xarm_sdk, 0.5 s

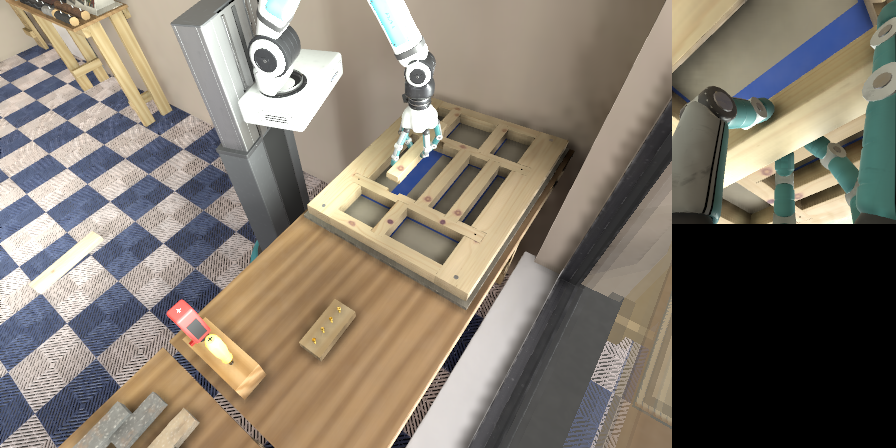R 474 18 121, 5 -2 -100, 95 -29 5, 36, tips 0 -27 146, 100 -32 140, 14 21 146, -15 21 145, -90 -29 145. Base. Camera 664 -886 900, -32 55 -77, 92 37 -11
arm.set_servo_cartesian([473.8, 18.1, 120.8, 177.1, 0.1, 72.8])
arm.set_gripper_position(194)
arm.move_thumb(0.0, -27.0, 146.1)
arm.move_index(100.1, -32.3, 139.9)
arm.move_middle(14.5, 20.9, 145.6)
arm.move_ring(-14.7, 21.2, 145.4)
arm.move_little(-89.5, -29.1, 144.6)
base.move(0.0, 0.0, 0.0)

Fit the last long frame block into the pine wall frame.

arm.set_servo_cartesian([473.7, 19.3, 96.9, 177.1, 0.1, 72.8])
arm.set_gripper_position(113)
arm.move_thumb(0.0, -2.0, 131.2)
arm.move_index(99.9, -32.2, 140.3)
arm.move_middle(15.5, 1.9, 137.7)
arm.move_ring(-17.5, 4.3, 139.4)
arm.move_little(-90.2, -29.0, 144.6)
base.move(-0.1, -0.1, 0.0)
